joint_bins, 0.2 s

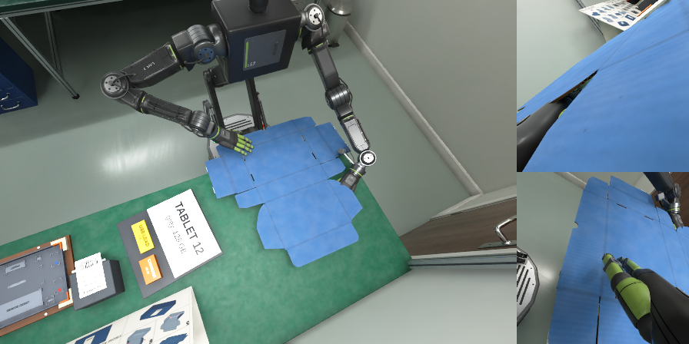R joints 3 77 -23 136 79 -54 -22, 288 -223 830, -3 -4 -100, 38 92 -5, 30, tips 55 104 74, 27 143 97, 4 153 102, -17 144 98, -39 123 85. L joints 54 12 -24 27 91 -61 -88, 658 125 761, 20 -37 -90, -42 80 -43, 29, tips 56 -104 75, 27 -142 99, 4 -153 102, -18 -145 97, -40 -123 85. Torso joints 380. Base. Camera 759 -394 1740, -31 25 -92, 41 91 10

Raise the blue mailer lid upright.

137 111 125 135 96 113 178 82 128 128 128 128 128 128 128 128 128 128 128 128 128 128 128 128 128 128 128 128 128 128 76 128 128 128 128 128 128 128 128 128 128 128 128 128 128 128 128 128 128 128
